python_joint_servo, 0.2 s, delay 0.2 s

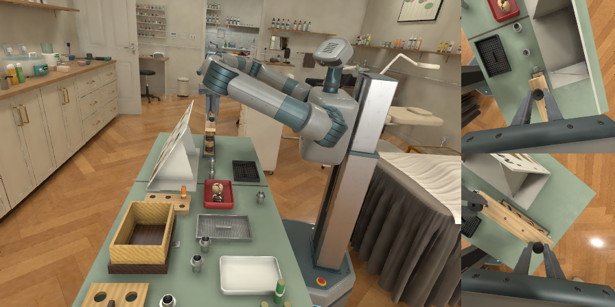R joints 107 33 -90 94 -74 98 -159, 615 -163 198, -2 0 -100, 67 -74 -1, 28. L joints 112 17 -94 95 111 -90 172, 569 10 198, -1 0 -100, 100 8 -1, 28. Torso joints 537. Base. Camera 276 1200 580, 14 -90 -42, -98 -19 9
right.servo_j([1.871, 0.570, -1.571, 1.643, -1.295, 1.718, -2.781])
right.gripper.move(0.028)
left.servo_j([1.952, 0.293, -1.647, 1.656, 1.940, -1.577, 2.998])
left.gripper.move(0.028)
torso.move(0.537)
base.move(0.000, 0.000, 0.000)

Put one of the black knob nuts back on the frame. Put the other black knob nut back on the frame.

right.servo_j([1.866, 0.566, -1.569, 1.633, -1.308, 1.714, -2.817])
right.gripper.move(0.020)
left.servo_j([1.961, 0.291, -1.667, 1.641, 1.941, -1.562, 3.017])
left.gripper.move(0.022)
torso.move(0.538)
